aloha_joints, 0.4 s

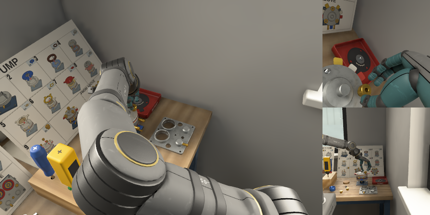R joints -32 54 -77 102 43 37 21, 478 -262 120, 0 -1 -100, 28 -96 0, 25, tips 12 21 104, 20 57 105, 5 58 105. Torso joints 573. Base. Camera 143 204 638, 33 -64 -69, -90 -43 -3
[-0.554, 0.949, -1.347, 1.772, 0.743, 0.650, 0.368, 0.31, 0.012, 0.021, 0.104, 0.020, 0.057, 0.105, 0.005, 0.058, 0.105, 0.573, 0.000, 0.000, 0.000]

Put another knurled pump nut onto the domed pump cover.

[-0.868, 0.210, -1.439, 2.232, 0.548, 0.259, -0.370, 0.31, 0.013, 0.021, 0.104, 0.020, 0.058, 0.105, 0.005, 0.058, 0.105, 0.573, 0.000, 0.000, 0.000]
